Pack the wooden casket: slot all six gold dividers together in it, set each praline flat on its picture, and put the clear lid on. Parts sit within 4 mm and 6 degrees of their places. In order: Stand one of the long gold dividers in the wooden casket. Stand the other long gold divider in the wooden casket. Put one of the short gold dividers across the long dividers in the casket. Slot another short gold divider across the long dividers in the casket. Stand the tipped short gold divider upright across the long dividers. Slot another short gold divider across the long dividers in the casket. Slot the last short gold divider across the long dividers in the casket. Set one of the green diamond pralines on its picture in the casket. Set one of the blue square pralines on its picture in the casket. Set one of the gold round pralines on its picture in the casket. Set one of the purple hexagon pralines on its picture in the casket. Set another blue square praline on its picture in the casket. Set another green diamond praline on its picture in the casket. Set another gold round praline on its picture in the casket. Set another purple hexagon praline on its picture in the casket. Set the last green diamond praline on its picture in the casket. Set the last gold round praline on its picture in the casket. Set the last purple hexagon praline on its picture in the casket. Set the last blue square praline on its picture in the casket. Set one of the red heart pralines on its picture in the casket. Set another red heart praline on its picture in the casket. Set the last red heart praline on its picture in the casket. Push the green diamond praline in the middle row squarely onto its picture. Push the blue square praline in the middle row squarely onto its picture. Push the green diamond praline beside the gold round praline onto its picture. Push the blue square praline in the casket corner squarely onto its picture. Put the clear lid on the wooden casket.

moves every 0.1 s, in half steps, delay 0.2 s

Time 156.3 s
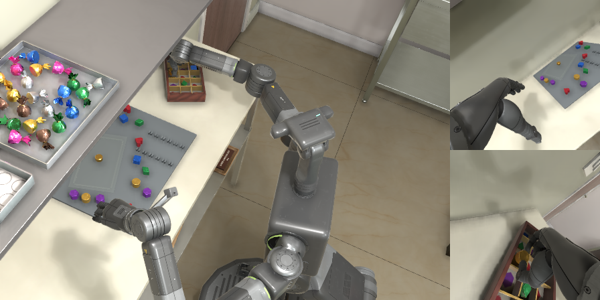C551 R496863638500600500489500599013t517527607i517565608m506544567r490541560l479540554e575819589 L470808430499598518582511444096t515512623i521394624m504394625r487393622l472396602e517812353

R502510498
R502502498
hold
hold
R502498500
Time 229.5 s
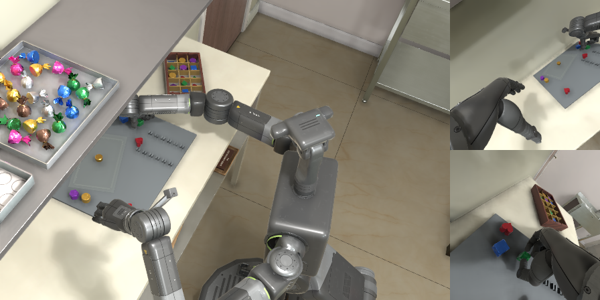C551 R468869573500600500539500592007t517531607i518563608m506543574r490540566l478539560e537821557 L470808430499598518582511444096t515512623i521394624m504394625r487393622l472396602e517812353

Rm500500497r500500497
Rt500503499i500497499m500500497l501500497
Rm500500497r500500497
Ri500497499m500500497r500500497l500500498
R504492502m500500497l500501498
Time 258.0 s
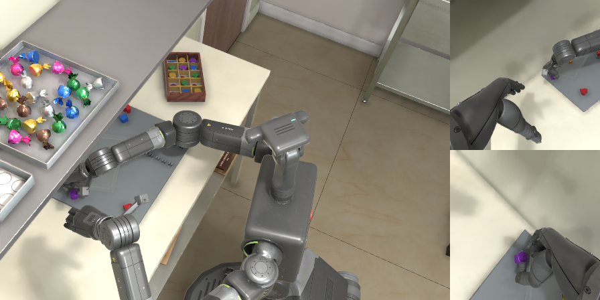C551 R423867489500600500403500524019t517523607i517570608m507543574r490540566l479539560e512823530 L453808424499598518582511444096t515512623i521394624m504394625r487393622l472396602e500812347

hold
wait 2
Rt500503500i500497500
Rt501505499i501495500
hold
Rt501503500i501495500
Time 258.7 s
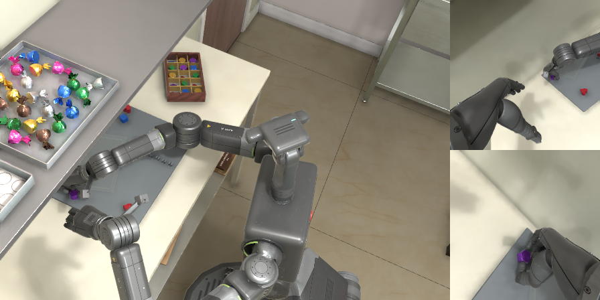C551 R423869489500600500403500524017t517524607i517569608m507543574r490540566l479539560e512824530 L453808424499598518582511444096t515512623i521394624m504394625r487393622l472396602e500812347

Rt500499500i499500500
R502498502t500499500i500498499m500500499r500500499l500501499
Rt499501499m500500497r500500497l501500497
Rt500502499i501496499
Rt500503499m500500497r500500497l501500497
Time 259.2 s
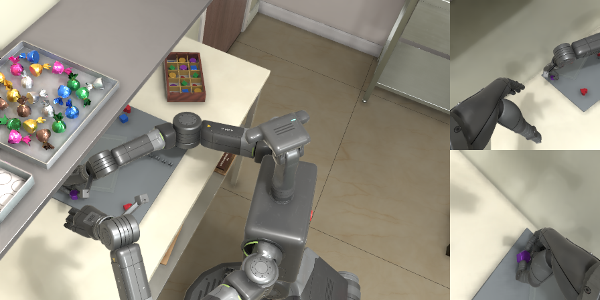C551 R423869489500600500403500524013t517526606i518565607m507543573r490541565l479539559e512824530 L453808424499598518582511444096t515512623i521394624m504394625r487393622l472396602e500812347

Rm500500497r500500497
R502494502i500496499m500500497r500500497l500501498
R502484502m500500497r500500497l500501498
R502470502m500500497r500501498
R504446504
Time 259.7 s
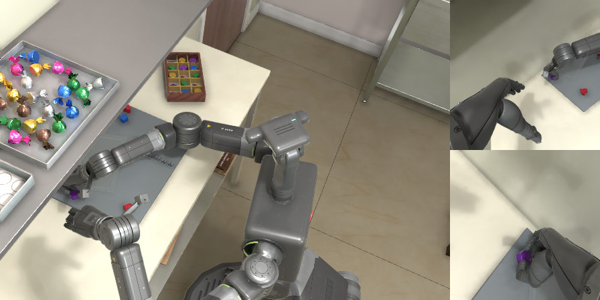C551 R423869489500600500403500524011t517528606i518565608m507543569r490540561l479540555e512824530 L453808424499598518582511444096t515512623i521394624m504394625r487393622l472396602e500812347

R509430509e501462508
R517432527500504500500
R527450548500508500500
R539474573500510502500
R549488590500512502500
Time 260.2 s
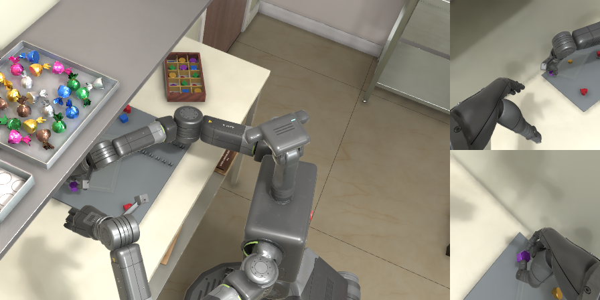C551 R425856492500600500403500525011t517528606i517565608m507543566r490541560l479540554e513817535 L453808424499598518582511444096t515512623i521394624m504394625r487393622l472396602e500812347

R556498601500514500500e545504590
R558498603500514500500e550502588
R560498605500514500500e556502585
R558498603500514502500e557506577
R558498603500516500500e561506573
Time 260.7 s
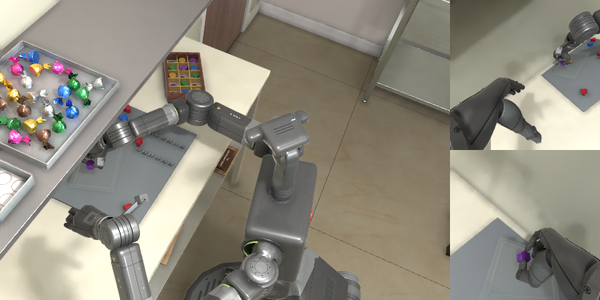C551 R437854514499600501407498536011t517528606i517565608m507543566r490541560l479540554e524818557 L453808424499598518582511444096t515512623i521394624m504394625r487393622l472396602e500812347

R558498605500516500500e565504568
R558498603500514500500e568502564
R558498605502514502500
R558498603502514500500
R558498605500516500500
